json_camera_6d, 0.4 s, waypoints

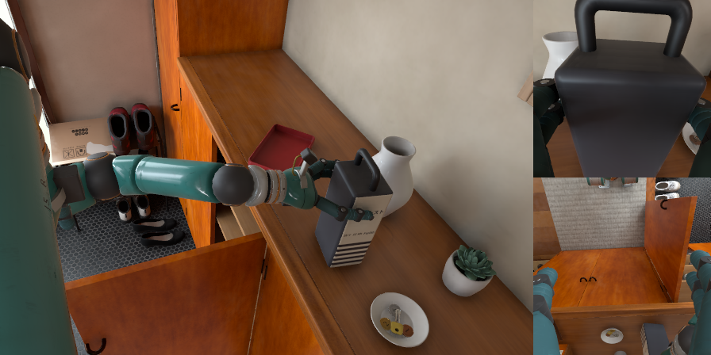R -216 99 400, -11 73 67, -39 -65 65, 126, tips 0 -75 146, 12 74 147, -12 74 147. L 162 25 742, 94 5 35, 22 67 -71, 99, tips 0 64 145, 12 -53 147, -12 -53 147. Camera 1601, 11 -73 -67
{"right": {"position": [-0.216, 0.099, 0.400], "rotation": [-0.916, 0.192, -0.353, -0.387, -0.653, 0.650], "gripper": 0.126, "thumb": [0.000, -0.075, 0.146], "index": [0.012, 0.074, 0.147], "middle": [-0.012, 0.074, 0.147]}, "left": {"position": [0.162, 0.025, 0.742], "rotation": [0.271, -0.741, -0.615, 0.225, 0.670, -0.708], "gripper": 0.099, "thumb": [0.000, 0.064, 0.145], "index": [0.012, -0.053, 0.147], "middle": [-0.012, -0.053, 0.147]}}

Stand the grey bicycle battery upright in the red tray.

{"right": {"position": [-0.216, 0.099, 0.399], "rotation": [-0.916, 0.192, -0.353, -0.387, -0.654, 0.650], "gripper": 0.126, "thumb": [0.000, -0.075, 0.146], "index": [0.012, 0.074, 0.147], "middle": [-0.012, 0.074, 0.147]}, "left": {"position": [0.162, 0.026, 0.741], "rotation": [0.271, -0.740, -0.615, 0.224, 0.670, -0.708], "gripper": 0.080, "thumb": [0.000, 0.030, 0.145], "index": [0.012, -0.031, 0.146], "middle": [-0.012, -0.031, 0.146]}}
